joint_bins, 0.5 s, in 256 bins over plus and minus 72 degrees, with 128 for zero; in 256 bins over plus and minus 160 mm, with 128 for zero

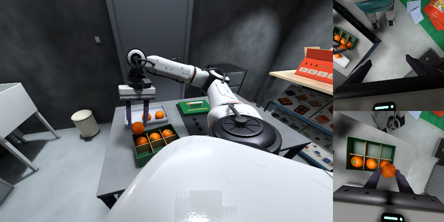R joints 74 79 -57 111 -76 101 -105, 378 -354 142, 0 21 -98, 66 74 16, 53. L joints 152 -6 -139 44 -15 110 -146, 438 47 440, 0 0 -100, 0 100 0, 128. Torso joints 349. Base. Head -64 35. Camera 108 -79 474, 35 -73 -58, -90 -43 0

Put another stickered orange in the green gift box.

123 140 129 150 138 115 138 99 128 128 128 128 128 128 128 255 128 128 128 128 128 128
